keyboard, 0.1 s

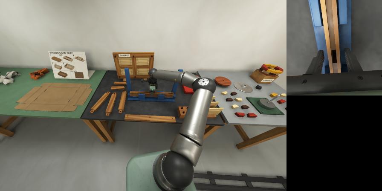R 78 643 625, 0 100 0, 5 0 100, 44. Base. Head -9 47. Camera 705, 0 73 68, 100 0 0

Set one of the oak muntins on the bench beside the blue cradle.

> r11
